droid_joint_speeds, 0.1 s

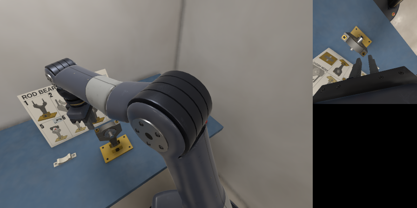R joints -57 33 63 0 85 141, 334 421 258, -1 -1 -100, -100 -9 1, 22. Torso joints 515. Base. Head 2 45. Camera 22 159 692, 70 3 -71, 4 -100 0

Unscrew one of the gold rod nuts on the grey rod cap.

[0.01, 0.05, -0.02, 0.00, -0.03, -0.01, 0.80, 0.000, 0.000, 0.000, 0.00, 0.00, 0.00]
